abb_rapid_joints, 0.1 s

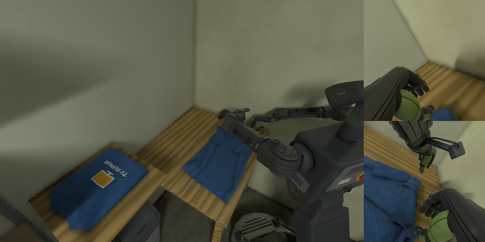R joints 74 41 -94 99 46 -37 51, 545 -78 915, 8 18 -98, 87 47 16, 29, tips 15 25 124, 21 69 125, 4 68 125, -13 69 121, -28 70 109. L joints 83 10 -115 58 28 -51 111, 719 77 915, 39 -5 -92, -88 -32 -36, 28, tips 15 -25 124, 21 -68 125, 4 -68 126, -13 -68 122, -27 -71 109. Torso joints 471. Base. Camera -265 685 1745, 77 -20 -60, -27 -96 -2
T_ROB_R: MoveAbsJ [73.8,41.0,-94.1,99.0,45.7,-37.1,50.8], vmax, fine, tool0;
T_ROB_R: g_MoveTo 28.7;
T_ROB_R: Set_thumb [15.0,24.8,124.1];
T_ROB_R: Set_index [21.2,68.9,124.8];
T_ROB_R: Set_middle [4.1,68.2,125.0];
T_ROB_R: Set_ring [-12.5,69.0,121.4];
T_ROB_R: Set_little [-28.0,70.4,108.9];
T_ROB_L: MoveAbsJ [82.8,9.6,-114.7,58.4,28.1,-51.4,111.2], vmax, fine, tool0;
T_ROB_L: g_MoveTo 28.1;
T_ROB_L: Set_thumb [15.4,-25.3,124.3];
T_ROB_L: Set_index [21.2,-68.4,125.3];
T_ROB_L: Set_middle [3.7,-68.2,125.6];
T_ROB_L: Set_ring [-12.8,-68.3,122.1];
T_ROB_L: Set_little [-27.3,-71.1,109.0];
Set_torso [471.2];
Set_base [0.0,0.0,0.0];

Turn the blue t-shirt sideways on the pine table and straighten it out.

T_ROB_R: MoveAbsJ [73.8,41.1,-94.0,99.2,45.5,-37.2,50.9], vmax, fine, tool0;
T_ROB_R: g_MoveTo 28.6;
T_ROB_R: Set_thumb [15.1,24.4,124.2];
T_ROB_R: Set_index [21.3,68.8,124.8];
T_ROB_R: Set_middle [4.1,68.7,125.8];
T_ROB_R: Set_ring [-12.6,68.4,121.3];
T_ROB_R: Set_little [-27.9,70.4,108.9];
T_ROB_L: MoveAbsJ [82.9,9.7,-114.7,58.7,28.0,-51.6,111.4], vmax, fine, tool0;
T_ROB_L: Set_thumb [15.3,-25.4,124.3];
T_ROB_L: Set_index [21.3,-69.0,125.3];
T_ROB_L: Set_middle [3.9,-68.9,125.3];
T_ROB_L: Set_ring [-13.3,-68.5,122.0];
T_ROB_L: Set_little [-27.2,-71.2,108.9];
Set_base [-3.3,-2.2,1.2];
